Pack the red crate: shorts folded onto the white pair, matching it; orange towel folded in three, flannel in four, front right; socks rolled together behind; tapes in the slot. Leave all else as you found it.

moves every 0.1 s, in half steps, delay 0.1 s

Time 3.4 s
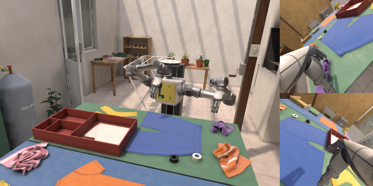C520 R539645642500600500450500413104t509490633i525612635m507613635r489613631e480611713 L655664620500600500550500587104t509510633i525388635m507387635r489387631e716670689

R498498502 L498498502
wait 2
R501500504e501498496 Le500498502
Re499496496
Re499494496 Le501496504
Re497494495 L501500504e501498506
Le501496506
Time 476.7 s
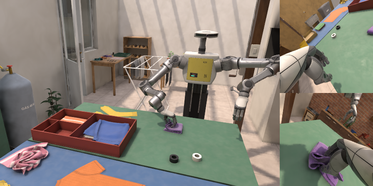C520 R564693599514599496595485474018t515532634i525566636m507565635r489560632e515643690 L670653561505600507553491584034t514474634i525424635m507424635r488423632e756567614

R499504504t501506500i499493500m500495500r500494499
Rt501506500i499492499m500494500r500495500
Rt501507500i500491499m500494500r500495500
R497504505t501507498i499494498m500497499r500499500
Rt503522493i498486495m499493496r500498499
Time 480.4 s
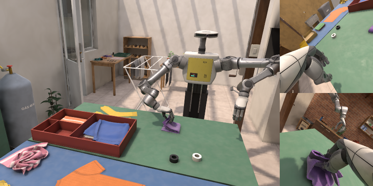C520 R561683600534594491590465475004t516538635i526556636m507559637r489552632e513644694 L670653561505600507553491584034t514474634i525424635m507424635r488423632e756567614

R497508503495500487500t505539482
R497510503494500483500t505539482
R497512503496502480500t505538482i493477489
R495512503496502480500t505538482
R495512503494502481500t505538482
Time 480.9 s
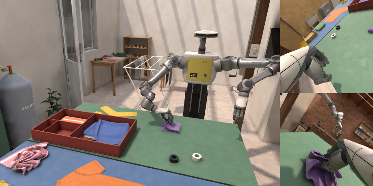C520 R561686600547587487584451476004t516539635i527557637m507560637r489552632e516648696 L670653561505600507553491584034t514474634i525424635m507424635r488423632e756567614

R497512505494500483500t505538483
R497510505495500485500t505538482i493476489
R498506502497500488500t505537482
R500504502498500492500t505537482
Rt505537483
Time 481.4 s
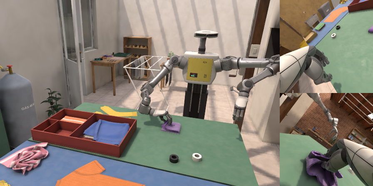C520 R560688600558580483576439478004t517539635i526558637m507560637r489552632e520652696 L670653561505600507553491584034t514474634i525424635m507424635r488423632e756567614

R500500502t505537483
Rt505537483
Rt505537483
Rt505537483
Rt504533485i495478490m498487493r500500499
R500498502500500498500t503522493i497486495m499491496r500502500
R500496502t501506498i500499498m500498497r500507500
R500496502500502498500t500501499i500502498m500501498r500505500
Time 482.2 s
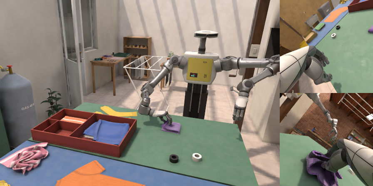C520 R560689600559579483576438478005t517539635i526559637m506560637r489554631e520652696 L670653561505600507553491584034t514474634i525424635m507424635r488423632e756567614

R500496502499502496500t501503499i499503499m500499498r500506500
R499496504t500502499i498500498m500498498
R499496504499500496500t500501499i499500498m500500498r500505500
R500496502t500500499i499501498m500501498r500504500
Rt500499499m500502498r500504500
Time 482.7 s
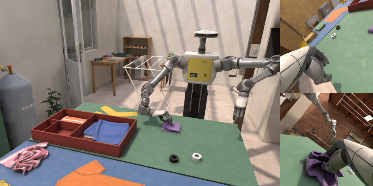C520 R560688600561577482574436478010t516538634i525564635m507563635r489562631e520652696 L670653561505600507553491584034t514474634i525424635m507424635r488423632e756567614

R500496502498500498500t499495499i500505499m500505499r500506500
Rt499491499i500508499m500509499r500508500
Rt498489500i500510500m500509501r500508500
Rt499494500i500505501m500505501
Rt500499501i500501502r500503500
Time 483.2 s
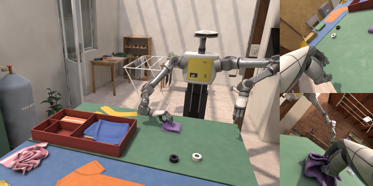C520 R560687600562576481573435478030t515527633i524574634m507573634r489573631e520653696 L670653561505600507553491584034t514474634i525424635m507424635r488423632e756567614

Rm500500501
hold
R497498503
R493498504
R487496507
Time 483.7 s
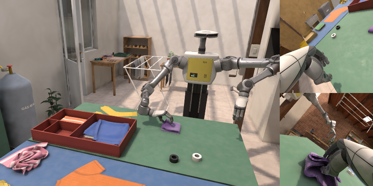C520 R560688600562576482573435478030t515528634i524574636m507574636r489574631e520652696 L670653561505600507553491584034t514474634i525424635m507424635r488423632e756567614

R483496508
R479496509
R475496509t500499500i500501500m500501500r500501500
R473494510
R475494509502500502500r500501500
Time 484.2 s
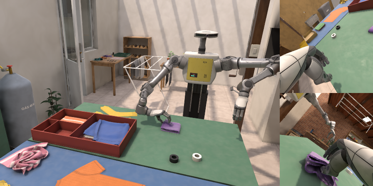C520 R554687602562576481573435478031t515527634i524574636m507574636r489575631e518651698 L670653561505600507553491584034t514474634i525424635m507424635r488423632e756567614

R477494509t500499500
R477492509501500504500t500499500i500501500m500501500r500501500
R477490509502500508500t500498500i500502500m500502500r500502500e484482499
R480488510502500510500t500499500m500501500r500501500e482480500
R483488508502500510500t500498500i500502500m500502500r500502500e485482499
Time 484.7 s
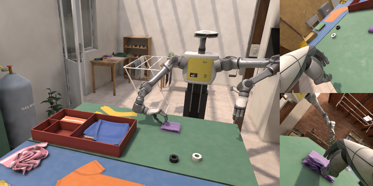C520 R548685604559579483576439477034t514526634i524576636m507576636r488577631e514647699 L670653561505600507553491584034t514474634i525424635m507424635r488423632e756567614

R485490507502500508500r500501500
R489492506501500506500t500498500i500502500m500502500r500502500
R493494506501500506500t500498500
R497496503
hold
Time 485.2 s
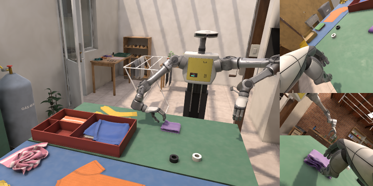C520 R544684605553583484580444476039t514523634i524579636m507578636r488579631e512645700 L670653561505600507553491584034t514474634i525424635m507424635r488423632e756567614

R500498502
hold
R500496502t500499500i500501500m500501500r500501500
R502490502503500505500
R502482502504500511500
R504474501503498516500t500498500i500501500m500502500r500502500
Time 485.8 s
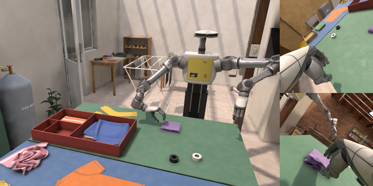C520 R544682605550585486582448475041t514522634i524580636m507579636r488580632e511644700 L670653561505600507553491584034t514474634i525424635m507424635r488423632e756567614

R508468500504498520500t500499500r500501500
R510462498507500525500t500497500i500503500m500503500r500503500
R514462499508500529500t500499500i500501500m500501500r500501500
R516466497509500531500t499497500i500503500m500503500r500503500
R520474496508500529500t500499500i500501500m500501500r500501500
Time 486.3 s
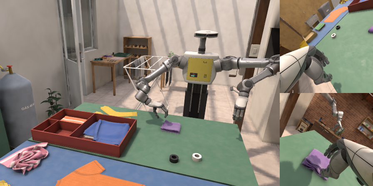C520 R546674605528596492592471473047t513520634i525582636m507582636r488583632e506635699 L670653561505600507553491584034t514474634i525424635m507424635r488423632e756567614

R527478494508500527500t500497500i500503500m500503500r500503500
R535482492508500527500t500499500i500501500m500500499r500501500
R547484488508502527500t500497500i500502500m500502500r500502500
R554486484507502525500t500499500
R552488485505500522500t500498500i500502500r500502500
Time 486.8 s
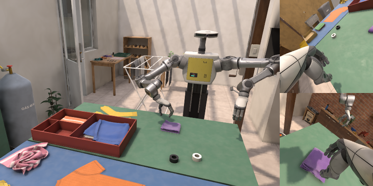C520 R555670602504600500596497471052t513517634i525585636m507585636r488586631e506630690 L670653561505600507553491584034t514474634i525424635m507424635r488423632e756567614

R547492488504500518500
R537496492503502514500
R528496496502500510500
R514498499
hold
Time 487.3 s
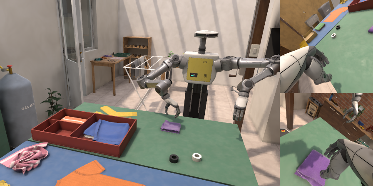C520 R564669599492600503595509471054t513516634i525586636m507586636r488587631e510629682 L670653561505600507553491584034t514474634i525424635m507424635r488423632e756567614

hold
R500498502i500499500r500499500
R506500501500500502500
R516504499t500502500i500498500m500499500r500498500
R525510495501502504500t500505499i500498499m500498499
R531514493t500501500i500498500
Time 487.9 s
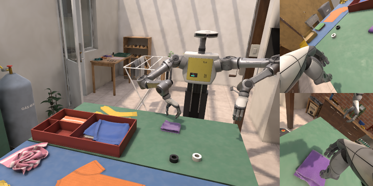C520 R566670599491600503595510471052t513516634i525585636m507585636r488585631e511629680 L670653561505600507553491584034t514474634i525424635m507424635r488423632e756567614

R535518492501500504500t500502500i500498500r500498500
R537524492501500506500t500505500i500496500m500498500r500497500
R535528492499500506500t500502500i500499500
R529530494499500504500t500504499i500497499
R522530495t500499500i501500500m500499500
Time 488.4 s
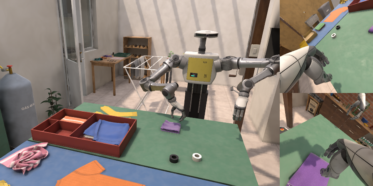C520 R575677596486599504594515470044t514521634i525581635m507582635r488582632e517633674 L670653561505600507553491584034t514474634i525424635m507424635r488423632e756567614

R516532499500500502500i500501500
R508534500
R502534502
R498532502
R498530502
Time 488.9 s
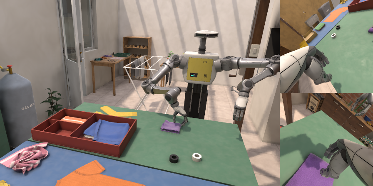C520 R578686595485599505594516470045t514521634i525581635m507581635r488582632e520637674 L670653561505600507553491584034t514474634i525424635m507424635r488423632e756567614

R498524502
R501516504
R501508504
hold
hold
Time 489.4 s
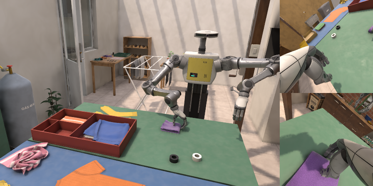C520 R578691595485599505594516470045t514521634i525581635m507581635r488582632e521639675 L670653561505600507553491584034t514474634i525424635m507424635r488423632e756567614

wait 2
R498500502
R498504502
R500504502
R500504502
hold
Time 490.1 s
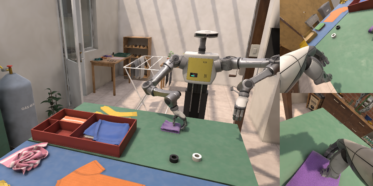C520 R578692595485599505594516470045t514521634i525581635m507581635r488582632e522640675 L670653561505600507553491584034t514474634i525424635m507424635r488423632e756567614

R500504502
R500504502
R498504502
R498504502
R498504502
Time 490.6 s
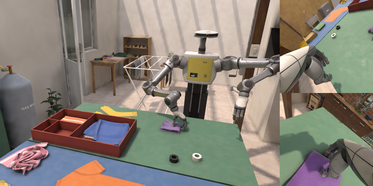C520 R578693595485599505594516470045t514520634i525581635m507581635r488582632e522640675 L670653561505600507553491584034t514474634i525424635m507424635r488423632e756567614

R498504502
R498506502
R498498502
hold
hold
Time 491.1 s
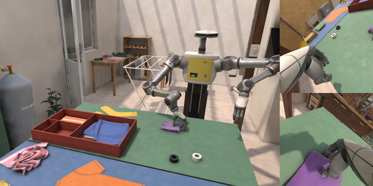C520 R578693595485599505594516470045t514520634i525581635m507581635r488582632e522640675 L670653561505600507553491584034t514474634i525424635m507424635r488423632e756567614

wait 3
Rt500500501
hold
R498502502
hold
hold
R498502500
hold
R498502502
Rt500500499
hold
hold
R498502502r500499500
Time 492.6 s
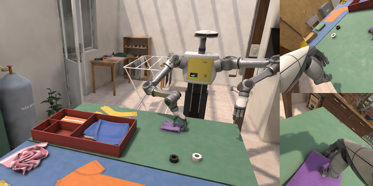C520 R578694595485599505594516470045t514520634i525581635m507581635r488582632e522640675 L670653561505600507553491584034t514474634i525424635m507424635r488423632e756567614

Rt501504500i500497500m500497500r500495500
Ri500496500m500496500r500495500
Ri500496500m500496500r500495500
Rt501504500i500496500m500496500r500495500
Ri500496500m500496500r500495500
Rt501505500i500496500m500496500r500494500
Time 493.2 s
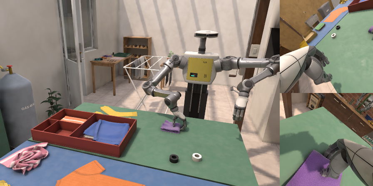C520 R578694595485599505594516470039t514521634i524576635m507576635r488574632e522640675 L670653561505600507553491584034t514474634i525424635m507424635r488423632e756567614

R498502502i500496500m500496500r500494500
Rt501505500i500496500m500496500r500494500
Rt500501500i500496500m500496500r500494500
Ri500495500m500496500r500494500
Ri500495500m500495500r500494500
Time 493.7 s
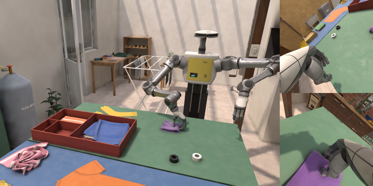C520 R578694595484599505594516470033t514521634i525570635m507570635r488565632e522640675 L670653561505600507553491584034t514474634i525424635m507424635r488423632e756567614

Ri500495500m500495500r500494500
Ri500495500m500495500r500494499
Ri500494500m500495500r500494499
Ri500494500m500495500r500494500
Ri500493500m500495500r500495500
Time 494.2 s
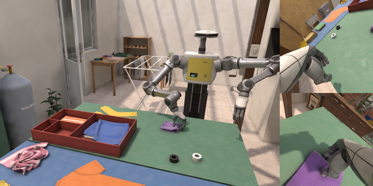C520 R578694595485599505594516470027t514520634i525563636m507563636r488556631e522640675 L670653561505600507553491584034t514474634i525424635m507424635r488423632e756567614

Ri500493500m500494500r500496500
Ri500492499m500494500
Ri500491498m500493499
Rm499492499
Rt502516498i498493497m499495497
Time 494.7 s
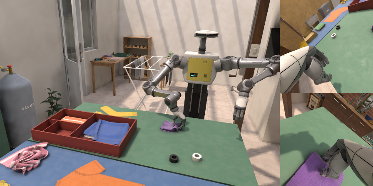C520 R578694595485599505594516470021t513518634i526555636m507557637r488552631e522640675 L670653561505600507553491584034t514474634i525424635m507424635r488423632e756567614

Rt503530494i496488495m499492496
Rt505542488i495482492m499490494
Rt505542487i495483491m499488494
R500502502500500498500t505539486i496483491m499487493
Rt504538487
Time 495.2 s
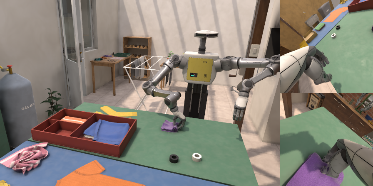C520 R578694595484599505594516470010t515527634i524551635m505556637r488552632e522640675 L670653561505600507553491584034t514474634i525424635m507424635r488423632e756567614

Rt504537487i495482491m501486493
Rt504537487
Rt504537486m501486493
Rt504537486
Rt504538486
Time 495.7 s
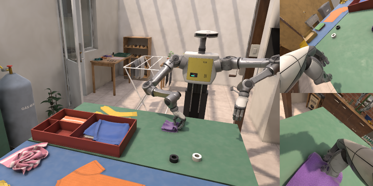C520 R578693595485599505594516470009t515528634i525551635m509556637r488552632e522640675 L670653561505600507553491584034t514474634i525424635m507424635r488423632e756567614

R500498502500500500500t504538486
R501494504500500502500t504538486
R503488503501498504500t504538486
R504480501504498507500t504538486
R504470501504500511500t504538486
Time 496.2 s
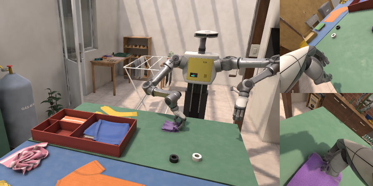C520 R578692595482598505594518470009t515529634i525552635m509556637r488552632e522639673 L670653561505600507553491584034t514474634i525424635m507424635r488423632e756567614

R506462501505500513500t505538486
R506460501505500513500t505538486
R506462501505500513500t505538486
R504470501503500512500t505538485
R502476502502498508500t505538485
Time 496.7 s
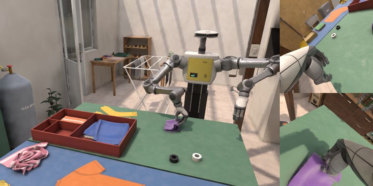C520 R579682595471595509591530471009t515529634i525552635m509556637r488552632e523633667 L670653561505600507553491584034t514474634i525424635m507424635r488423632e756567614

R501484504503498505500t505538485
Rt505538485
Rt505538485
Rt505538485
Rt505538485
R500494502t505538485 L495498503
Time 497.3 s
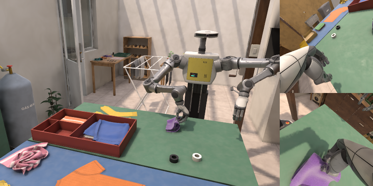C520 R579680595468594510590534472009t515529634i525551635m509556637r488552632e523632666 L670653561505600507553491584034t514474634i525424635m507424635r488423632e756567614

R500484500500500502500t505538485 L487496505500502500500
R498472498501500506500t505538485 L477494507500504500500
R497460495502500508500t505538485 L465492508500506500500
R496450493502500508500t505538485 L455492510500506500500
R494442489502500508500t505538485 L447490509500508500500
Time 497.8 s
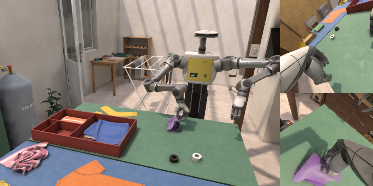C520 R579673594464593511589537472009t515529634i525551635m509556637r488552632e523627662 L664652562505600508556491582034t514474634i525424635m507424635r488423632e752567611

R491440486502500508500t505538485 L445490510500508500500
R488444482502502508500t505538485 L445490512500508500500
R486448481t505538485 L449492511498506500500e460498476
R481452479t505538485 L455492510498506500500
R477456476t505538485 L457492509500506500500
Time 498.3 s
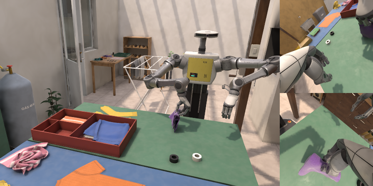C520 R576659589460591512586542472009t515529634i525551635m509556637r488552632e524617656 L650650564505600507561491579034t514474634i525424635m507424635r488423632e743567605

R472460475t505538485 L459492509500504500500
R467460472t505538485 L459492509500504500500
R461462471t505538485 L461494508500506500500
R456464468t505538485 L463494508
R454466465t505538485 L465494508498504500500
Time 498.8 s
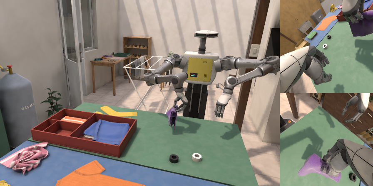C520 R567649581460591513586542472009t515529634i525551635m509556637r488552632e524609653 L639649565506600507565491575034t514474634i525424635m507424635r488423632e735567601

R449468464t505538485 L467494507498504500500
R445472463t505538485 L471496506
R445478463t505538485 L475496507500502500500
R449482464t505538485 L479496507
R457486470t505538485 L485496505
